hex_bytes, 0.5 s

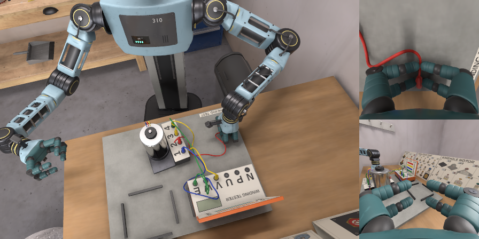R -408 629 202, 92 -1 -38, -38 -10 -92, 23, tips 19 -20 109, 19 20 109, -19 20 109, -19 -20 109. L 129 835 381, -4 100 -2, -21 1 98, 1, tips 19 10 107, 19 -7 105, -19 -12 108, -19 12 108. Base. Camera 848, -6 88 48, 100 7 0

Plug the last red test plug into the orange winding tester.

8017FF7FA800800800CB580080080080080080080080080080080080080580483E800800800F1280082982E8007C48408007C184080083D84C800800800
